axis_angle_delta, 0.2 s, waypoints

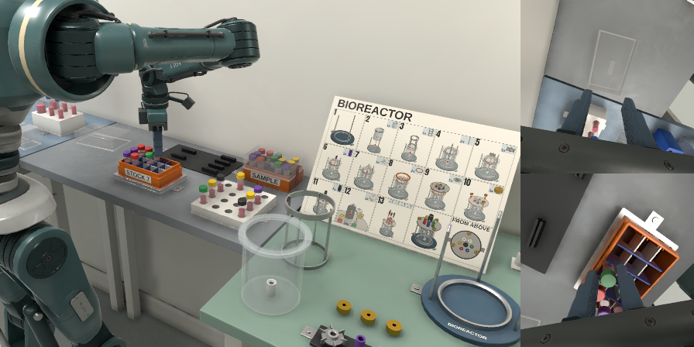R 380 -96 83, 0 1 -100, -71 -71 -1, 25. L 467 216 202, 0 0 -100, -99 -16 0, 40. Base. Camera -475 -871 578, 79 42 -44, 49 -87 5

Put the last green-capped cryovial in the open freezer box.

right position: -0.3 -0.7 1.0; rotation: 0.49 -0.85 0.16 0.1
base: 0.0 0.0 0.0
